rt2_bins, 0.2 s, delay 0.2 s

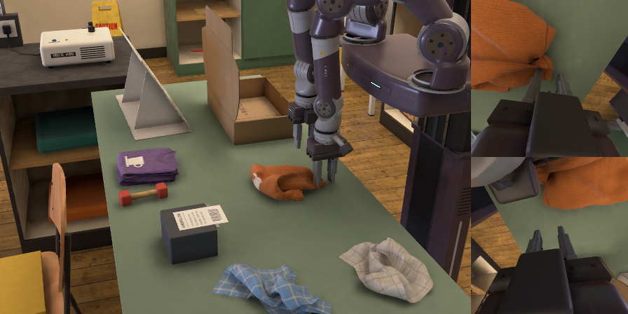R 266 -97 77, 0 -1 -100, 100 -1 0, 34. L 255 27 21, -1 0 -100, -100 -1 1, 32. Base. Camera 861 1288 815, -24 -85 -47, -96 27 -1

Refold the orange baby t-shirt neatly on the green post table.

0 128 128 128 128 128 128 164 128 128 128 128 128 128 169 128 128 128
